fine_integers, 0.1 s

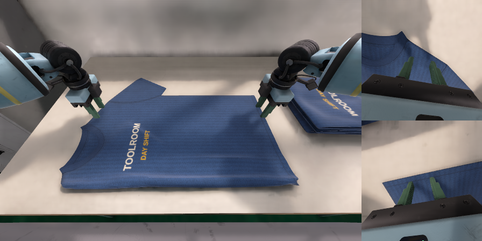R 576 -312 831, 0 0 -100, -100 0 0, 42. L 573 315 831, 0 0 -100, 100 1 0, 42. Base. Head 0 52. Camera 213 0 1228, 62 0 -79, 0 -100 0
57611,-31163,83088,-22160,22229,-24,4185,57264,31457,83123,22117,22291,-48,4185,0,0,0,-4,9077

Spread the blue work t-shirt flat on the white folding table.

57595,-31146,82200,-22143,22212,-60,4185,57192,31452,82252,22102,22283,-17,4186,10,0,0,-12,9078
